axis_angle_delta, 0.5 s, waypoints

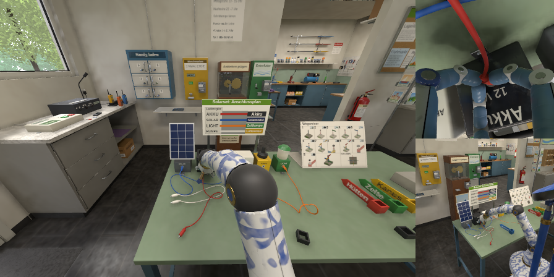R 686 149 803, 66 0 -75, 62 57 55, 8, tips 0 -12 131, 12 7 133, -9 -4 129. Base. Camera 31 151 1328, 90 -1 -44, -1 -100 0

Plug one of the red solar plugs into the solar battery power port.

position: -0.4 -0.1 0.0; rotation: 0.28 0.63 -0.72 0.8; gripper: 0.0; thumb: 0.0 0.6 -0.3; index: -0.9 -0.5 -0.6; middle: 0.6 0.0 -0.4
base: 0.0 0.0 0.0
